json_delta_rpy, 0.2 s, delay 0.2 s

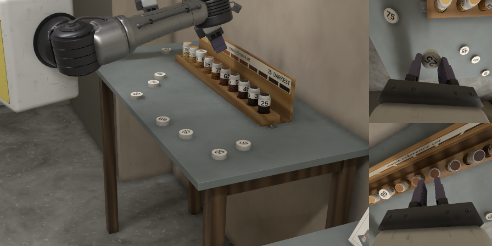R 664 -44 973, 38 -22 -90, -49 -87 0, 20. L 664 309 978, 16 -9 -98, -49 -87 0, 38. Base. Camera -600 -1364 1518, 59 70 -41, 77 -64 1

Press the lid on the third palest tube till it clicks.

{"left": {"grip": 0.30}, "base": {"forward": 0.0, "left": 0.0, "turn_left": -5.8}}
